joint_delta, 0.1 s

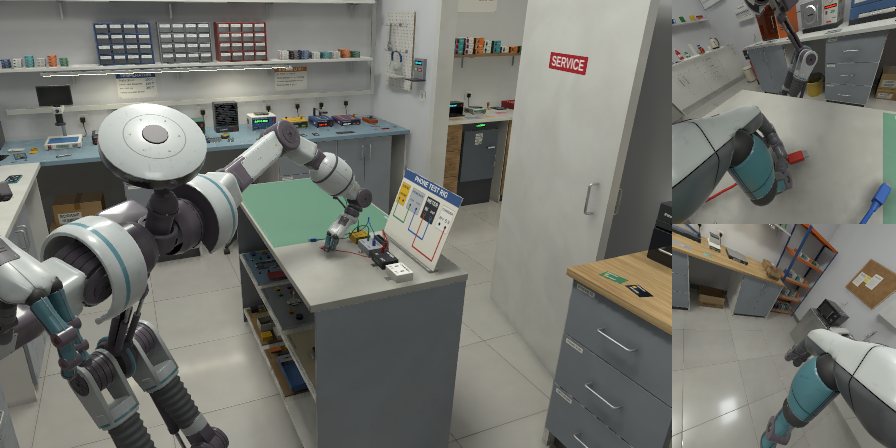R joints 7 82 77 117 97 -112 21, 387 -557 1402, 0 0 -100, 100 0 0, 119, tips 21 -14 152, 30 130 154, 6 130 155. L joints 29 108 -64 72 -29 86 44, 191 834 914, -30 -1 -95, -5 100 1, 0, tips 24 -47 133, 28 -66 136, 9 -55 79. Torso joints 475. Base. Camera 996 -939 1825, -37 85 -38, 92 40 0

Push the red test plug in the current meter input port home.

Rt500500500 L505500482511534476521501t501491495i501509494m500500500 B500500500
